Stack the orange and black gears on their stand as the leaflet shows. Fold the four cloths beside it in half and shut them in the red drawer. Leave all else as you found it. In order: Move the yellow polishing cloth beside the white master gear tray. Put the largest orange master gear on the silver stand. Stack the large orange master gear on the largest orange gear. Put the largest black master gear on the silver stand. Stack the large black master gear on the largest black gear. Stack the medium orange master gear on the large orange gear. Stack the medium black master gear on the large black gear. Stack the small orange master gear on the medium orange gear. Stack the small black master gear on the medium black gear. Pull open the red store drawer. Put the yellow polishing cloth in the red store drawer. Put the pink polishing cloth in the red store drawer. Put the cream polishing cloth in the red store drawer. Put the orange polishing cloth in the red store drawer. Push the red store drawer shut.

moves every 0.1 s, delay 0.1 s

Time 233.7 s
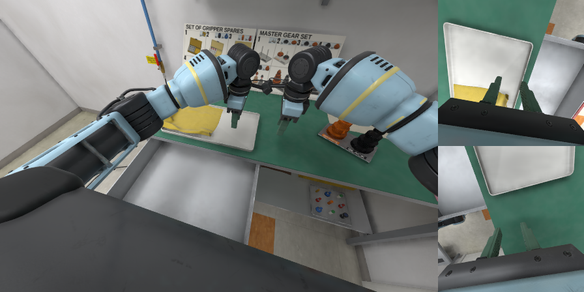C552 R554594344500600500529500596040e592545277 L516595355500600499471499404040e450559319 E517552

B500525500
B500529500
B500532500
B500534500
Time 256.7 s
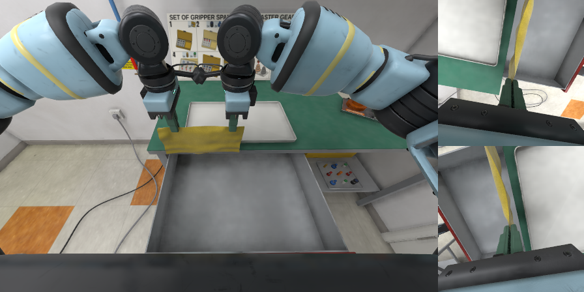C552 R509576325500600500500500600002e581534299 L469575324500600500501500400002e400534291 E500552

R500527494 L500527493
R500527497 L500527496
R500528498 L500528498
R500529501 L500529500
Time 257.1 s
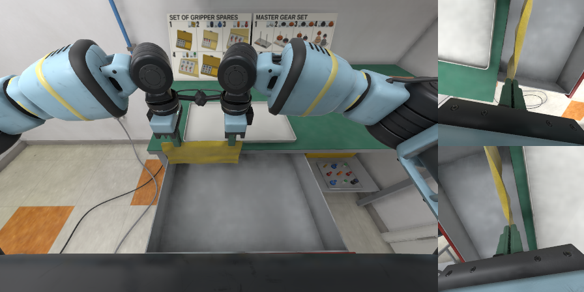C552 R509588322500600500499500600002e582541299 L469587321500600500501500400002e398541290 E500552

R500528503 L500528502e498511499
R500525503e499510500 L500525503
R500521502e499506500 L500520503
R500515502e501506499 L501515501
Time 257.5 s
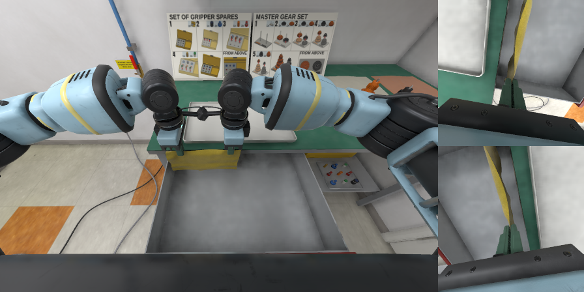C552 R509600322500600500500500600002e582546298 L469598322500600499501499400002e398545290 E500552

R500510501 L500511500
R500504501
R500502500
hold
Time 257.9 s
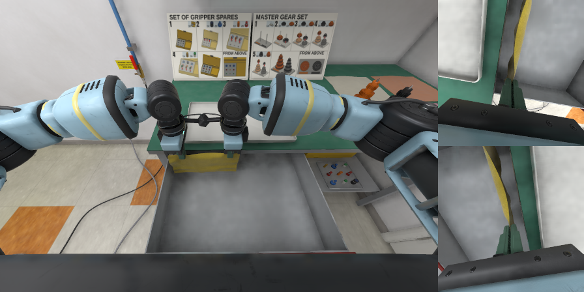C552 R509605323500600500499500600002e582549298 L469603322500600500501500400002e399548290 E500552

hold
hold
hold
hold
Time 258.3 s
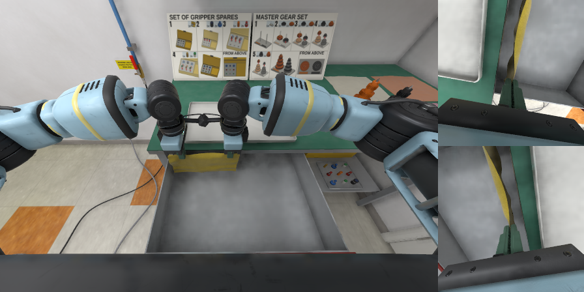C552 R509605323500600500499500600002e582549298 L469603322500600500501500400002e399548290 E500552

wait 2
R500501499 L500502500
R500503499 L500504500
R500507498 L500507498
R500510497 L500509497
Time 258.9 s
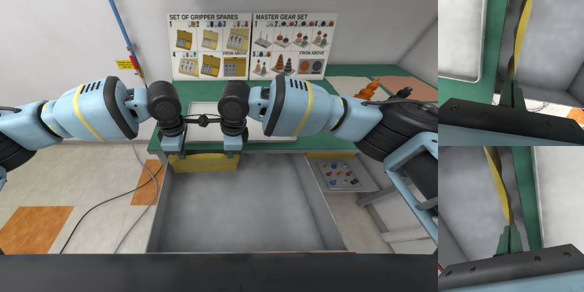C552 R509605323500600500499500600002e582549298 L469604322500600500501500400002e399548290 E500552

R500511495501500500500 L500511495501500499500
R501511493 L500512493
R500511491502500500500 L500512491502501500500
R500512491 L500512491502501500500
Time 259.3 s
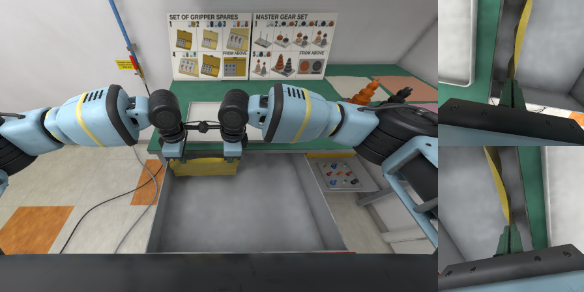C552 R509610320500600501499499600002e583552298 L469608320501600501501501400002e397551289 E500552

R500511490502500500500 L500511490502500500500
R500511490503500500500 L500511489502500500500
R500511490503500500500 L500510489503500500500
R500511490503500500500 L500510490503500500500
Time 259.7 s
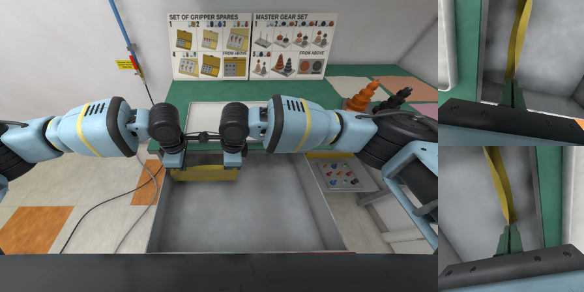C552 R509615316500600504499496600002e584554297 L469613316500600504500504400002e396554288 E500552

R500510490504500500500 L500510490504500500500
R500509490505500500500 L500510489504500500500
R500509490505500500500 L500510489505500500500
R500510490505500500500 L500509489505500500500
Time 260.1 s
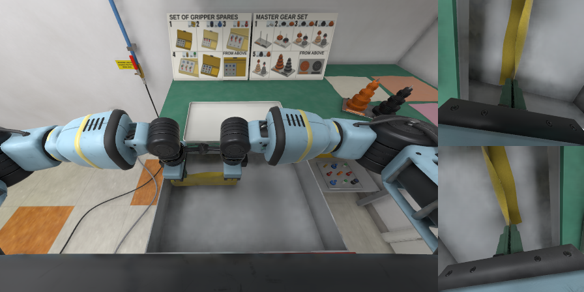C552 R509619312500599510499490599002e585557296 L469618312500600510500510400002e394556286 E500552

R500510490505500500500e501503499 L500509489505500500500
R500510490505500500500e500501500 L500510489505500500500
R500509490505500500500e500504499 L500510490505500500500e498504498
R500509490505500500500 L500510490505500500500
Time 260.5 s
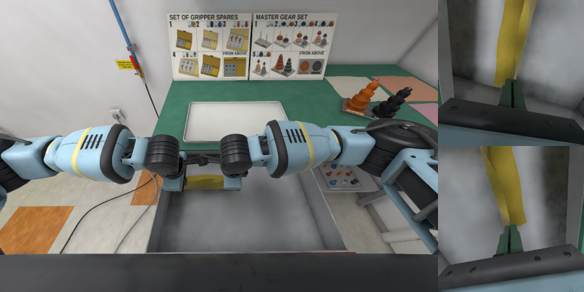C552 R509623308500598518499482598002e586558296 L469622307500598517500517402002e393559285 E500552

R500509490505500500500 L501508490506500499500
R500510489506500500500 L500509488506500499500
R500509489506500500500 L500509489506500500500
R500509490506500500500 L500509489506500500500
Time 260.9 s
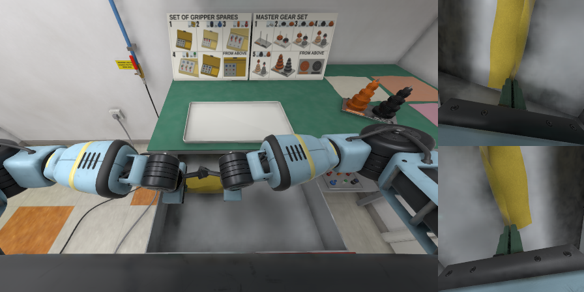C552 R509627303500597526500474597002e585562295 L469626303501597526500526403002e392562283 E500552

R500509490506500500500 L500509489506500500500
R499509490506500500500 L500509489506500500500
R500508489506500500500 L500509489506500500500
R500508489506500500500 L500508489505500500500
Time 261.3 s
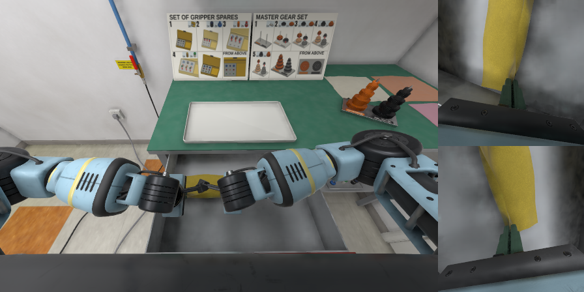C552 R509631299500594534500466594002e584565294 L469630298500594534500534406002e392566282 E500552

R500507490505500500500 L500507490504500500500
R500506492504500500500 L500505491504500500500
R500504494 L500504494
R500503495501500500500 L500503496502500500500
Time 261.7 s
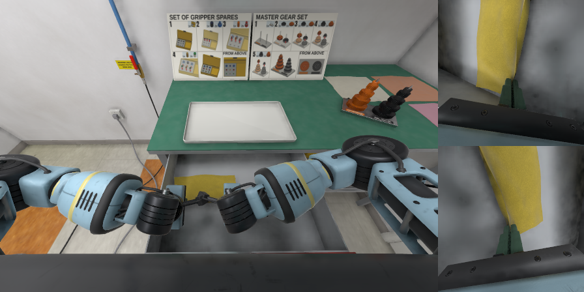C552 R509634295500591541500459591002e582569294 L469633294500591541500541409002e393570281 E500552

R500501498501500500500 Le502499502
hold
hold
hold
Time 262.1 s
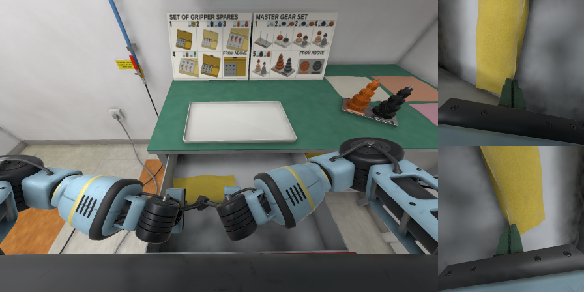C552 R509635293500591542500458591002e582570293 L469634293500591542500542409002e394570281 E500552

R500500499500500500506 L500499499500500500506
R500499499500500500513 L500498498500500500513
R500497498 L500496497
R499495497500500500508e498495502 L500495496500499500508
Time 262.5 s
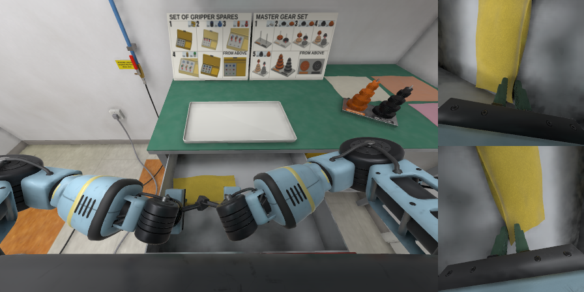C552 R509634293500591542500458591015e582570293 L469633292500591542500542409015e394570281 E500552

R499494495 L500493496
R500493495 L500492495
R501492496499500500500 L500492495499500501500
R501491497499500500503 L500491496499500501503
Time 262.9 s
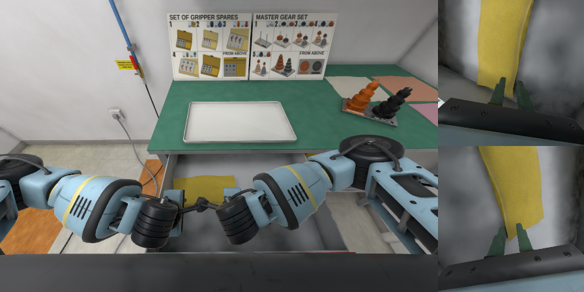C552 R509632291500591542500458591023e581568294 L469630290500591542501542409023e394570281 E500552

R500490497499500500500 L500491498499500500500
R499490498499500500500 L499491498499500500500
R500490499 L500490499499500500500
R500490499498500500500 L500490499498500500500
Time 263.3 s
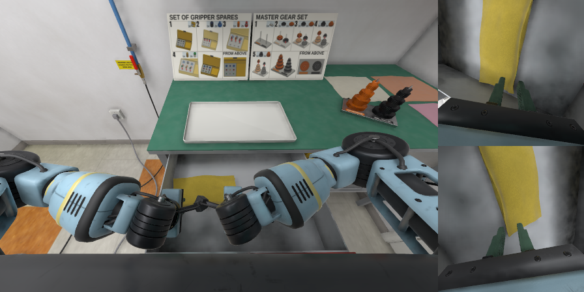C552 R509628290500591541500459591026e581567295 L469626289500591541501541409026e394568282 E500552

R500490499 L500490499
R500491498498500500500 L500491499498500500500
R500492499 L500492499
R500493500499500500500 L500493499499500500500
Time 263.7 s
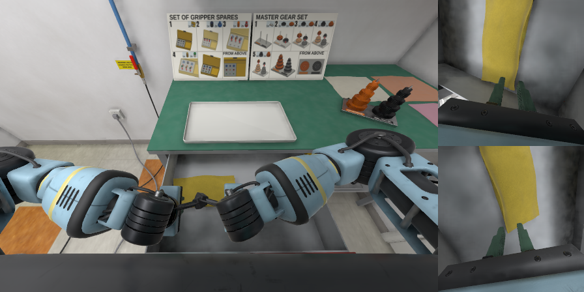C552 R509623290500592538500462592026e581565295 L469622289500592538501538408026e394566283 E500552

R500495499 L500494500
R500496499 L500496500
hold
hold
